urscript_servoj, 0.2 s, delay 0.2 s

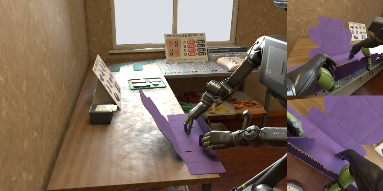R joints 31 15 -51 109 13 -100 53, 424 -41 788, -18 -1 -98, 98 -1 -18, 96, tips 18 -10 122, 21 104 125, 4 107 125, -13 107 122, -28 104 102. L joints 43 63 -83 116 2 -11 107, 403 111 805, 0 -71 -71, -97 16 -17, 44, tips 15 -19 124, 21 -80 126, 4 -75 125, -13 -76 122, -27 -77 109. Torso joints 393. Base. Camera 801 1171 1447, -8 -93 -36, -100 9 -2
servoj([0.5411, 0.2624, -0.8850, 1.9016, 0.2190, -1.7489, 0.9289]) # right
rq_move(0) # right
set_thumb([0.018, -0.010, 0.122]) # right
set_index([0.021, 0.104, 0.125]) # right
set_middle([0.004, 0.107, 0.125]) # right
set_ring([-0.013, 0.107, 0.122]) # right
set_little([-0.028, 0.104, 0.102]) # right
servoj([0.7435, 1.1050, -1.4453, 2.0210, 0.0277, -0.1892, 1.8755]) # left
rq_move(139) # left
set_thumb([0.015, -0.019, 0.124]) # left
set_index([0.021, -0.080, 0.126]) # left
set_middle([0.004, -0.075, 0.125]) # left
set_ring([-0.013, -0.076, 0.122]) # left
set_little([-0.027, -0.077, 0.109]) # left
set_torso([0.393])
set_base([0.000, 0.000, 0.0000])

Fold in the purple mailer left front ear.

servoj([0.5358, 0.2571, -0.8759, 1.8629, 0.2640, -1.7470, 0.9113]) # right
rq_move(29) # right
set_thumb([0.018, -0.009, 0.123]) # right
set_index([0.021, 0.106, 0.125]) # right
set_middle([0.006, 0.102, 0.127]) # right
set_ring([-0.013, 0.106, 0.121]) # right
set_little([-0.028, 0.105, 0.103]) # right
servoj([0.7576, 1.0894, -1.4571, 2.0631, 0.0704, -0.2887, 1.8948]) # left
rq_move(195) # left
set_thumb([0.015, -0.033, 0.124]) # left
set_index([0.021, -0.078, 0.126]) # left
set_middle([0.004, -0.061, 0.125]) # left
set_ring([-0.013, -0.061, 0.122]) # left
set_little([-0.028, -0.065, 0.109]) # left
set_base([0.000, 0.000, 0.0004])
